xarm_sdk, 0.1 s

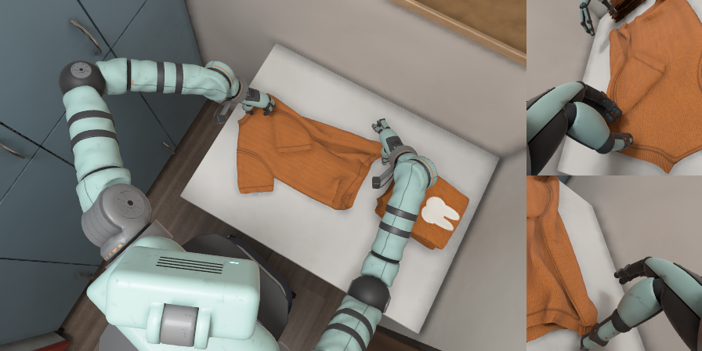R 638 -32 65, 16 11 -98, 57 80 18, 81, tips 13 -11 103, 18 90 104, 4 89 105. L 489 271 51, 0 1 -100, -72 69 0, 26, tips 12 -20 104, 18 -59 105, 3 -59 105. Base. Camera 174 -37 1146, 17 16 -97, 68 -74 0
right.set_servo_cartesian([637.7, -31.7, 64.9, 169.8, 3.7, 144.1])
right.set_gripper_position(850)
right.move_thumb(13.0, -11.0, 103.1)
right.move_index(18.0, 89.5, 104.1)
right.move_middle(3.7, 89.2, 105.3)
left.set_servo_cartesian([489.5, 270.7, 50.7, 179.9, 0.3, -133.5])
left.set_gripper_position(278)
left.move_thumb(12.4, -19.8, 104.3)
left.move_index(17.7, -58.7, 105.4)
left.move_middle(3.4, -58.8, 105.5)
base.move(0.0, 0.0, 0.0)

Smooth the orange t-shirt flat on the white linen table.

right.set_servo_cartesian([637.6, -31.7, 64.8, 169.8, 3.6, 144.1])
right.move_thumb(12.8, -11.0, 103.5)
right.move_index(18.0, 89.5, 104.3)
right.move_middle(3.3, 89.3, 105.3)
left.set_servo_cartesian([489.2, 256.8, 59.9, 179.8, 0.2, -126.0])
left.set_gripper_position(275)
left.move_thumb(12.3, -20.0, 104.4)
left.move_index(17.7, -58.6, 105.4)
left.move_middle(3.4, -58.6, 105.4)
base.move(0.1, 0.1, 0.0)
